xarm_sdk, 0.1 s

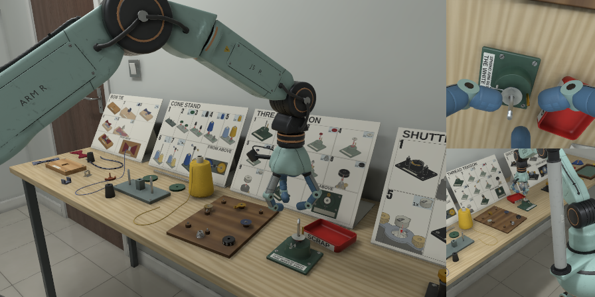R 576 -132 113, 0 0 -100, 99 -12 0, 36, tips 0 -26 133, 22 12 133, -22 13 133. Camera 20 -564 459, 62 74 -28, 76 -65 -2
arm.set_servo_cartesian([575.8, -131.9, 112.7, 180.0, 0.2, 82.9])
arm.set_gripper_position(214)
arm.move_thumb(0.0, -26.2, 132.7)
arm.move_index(22.2, 12.4, 132.6)
arm.move_middle(-22.3, 13.0, 132.8)

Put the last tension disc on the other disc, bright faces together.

arm.set_servo_cartesian([572.9, -76.0, 103.7, 180.1, 0.2, 82.9])
arm.set_gripper_position(213)
arm.move_thumb(0.0, -26.9, 132.7)
arm.move_index(21.4, 11.8, 132.7)
arm.move_middle(-22.4, 13.2, 132.7)
